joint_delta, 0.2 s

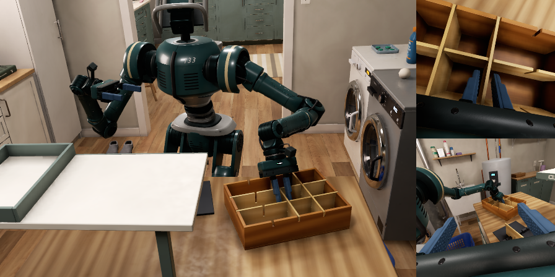R joints 28 22 -2 125 -73 81 -34, 354 -67 1177, -4 100 -7, 100 5 9, 110. L joints -3 64 5 109 -141 80 53, 446 518 926, 44 34 -83, 61 -79 0, 22. Torso joints 414. Base. Camera 1417 771 1632, -80 -41 -44, -42 90 -7

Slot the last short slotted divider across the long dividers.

L511516513511522524499500
